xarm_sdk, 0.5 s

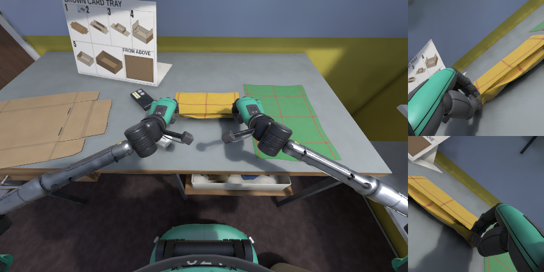R 537 -115 812, 48 9 -87, 86 13 49, 0, tips 16 45 121, 19 59 126, 5 57 126, -12 52 122, -28 53 109. L 538 103 810, 49 -7 -87, -86 12 -50, 0, tips 15 -46 121, 17 -60 125, 4 -56 124, -12 -52 122, -27 -55 109. Base. Head 0 44. Camera 166 0 1219, 57 0 -83, 0 -100 0
right.set_servo_cartesian([537.3, -115.2, 812.1, 150.4, -1.1, 99.1])
right.set_gripper_position(0)
right.move_thumb(16.2, 45.0, 121.1)
right.move_index(19.2, 59.1, 125.5)
right.move_middle(4.8, 57.0, 125.5)
right.move_ring(-12.2, 51.5, 122.1)
right.move_little(-27.6, 53.0, 109.1)
left.set_servo_cartesian([537.7, 103.2, 809.6, -150.1, 0.0, -98.2])
left.set_gripper_position(0)
left.move_thumb(15.2, -45.7, 121.2)
left.move_index(16.6, -60.1, 125.3)
left.move_middle(3.6, -56.1, 124.4)
left.move_ring(-12.0, -52.3, 121.6)
left.move_little(-27.4, -54.7, 109.2)
base.move(0.0, 0.0, 0.0)
head.move(0.0, 44.0)

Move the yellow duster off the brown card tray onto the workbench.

right.set_servo_cartesian([531.6, -115.4, 807.1, 149.8, -1.4, 99.1])
right.move_thumb(19.2, 68.0, 109.1)
right.move_index(19.9, 39.8, 117.9)
right.move_middle(4.9, 46.7, 120.8)
right.move_ring(-12.2, 51.4, 122.1)
right.move_little(-27.5, 53.5, 109.1)
left.set_servo_cartesian([532.1, 104.0, 805.0, -149.8, 0.1, -98.2])
left.move_thumb(19.2, -69.2, 108.7)
left.move_index(19.5, -40.5, 117.8)
left.move_middle(4.5, -48.7, 120.9)
left.move_ring(-12.1, -53.2, 121.6)
